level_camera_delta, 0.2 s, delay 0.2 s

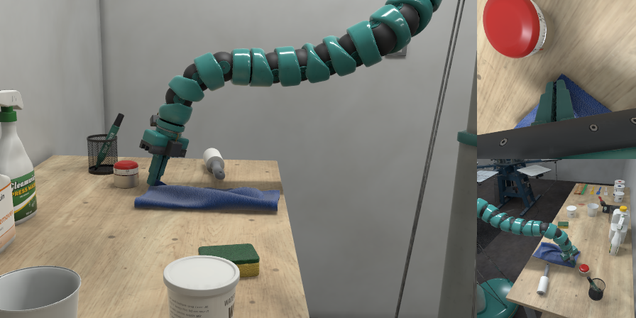R -202 368 1228, -30 95 -6, 65 25 71, 3. Camera 395, 1 24 97, 100 -2 0

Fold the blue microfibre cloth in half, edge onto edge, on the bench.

R501502501500500500529
